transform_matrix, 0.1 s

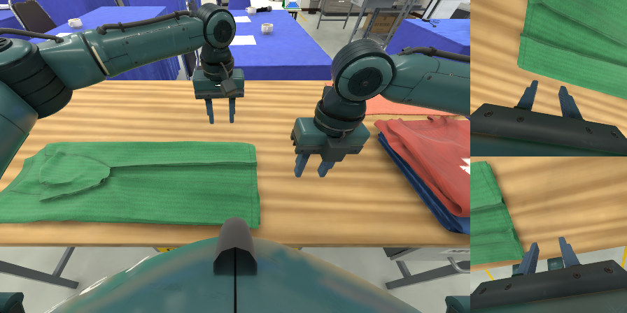R 354 -159 908, -1 1 -100, 1 -100 -1, 40. L 522 36 918, 2 -1 -100, -7 100 -1, 42. Base. Head 0 48. Camera 108 0 1225, 67 0 -74, 0 -100 0
right matrix: 1.000 0.012 -0.013 0.354 0.012 -1.000 0.012 -0.159 -0.013 -0.012 -1.000 0.908; gripper: 0.040
left matrix: -0.997 -0.068 0.024 0.522 -0.068 0.998 -0.005 0.036 -0.024 -0.007 -1.000 0.918; gripper: 0.042
base: 0.000 0.000 0.000
head: 0.000 0.839

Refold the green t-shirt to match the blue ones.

right matrix: 1.000 0.012 -0.013 0.346 0.013 -0.999 0.029 -0.132 -0.013 -0.029 -0.999 0.904
left matrix: -0.999 -0.050 0.016 0.519 -0.050 0.999 0.012 0.018 -0.016 0.011 -1.000 0.909
